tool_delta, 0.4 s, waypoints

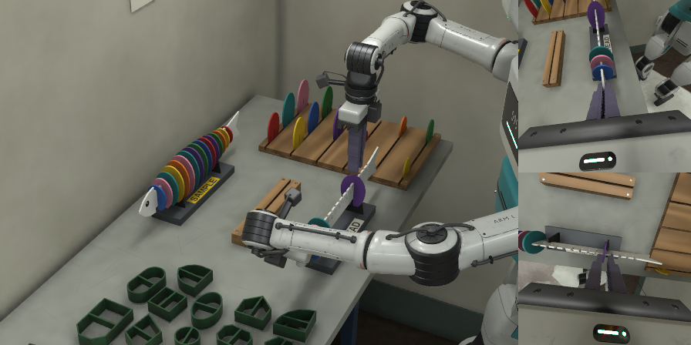R 215 1001 1584, 0 100 0, 46 0 89, 12. L 88 1066 1339, 33 71 62, 89 0 -46, 3. Base. Camera 2007, 0 54 84, 100 0 0

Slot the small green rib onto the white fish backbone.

R489580468500500529508 L500501500500500500497 B500500500
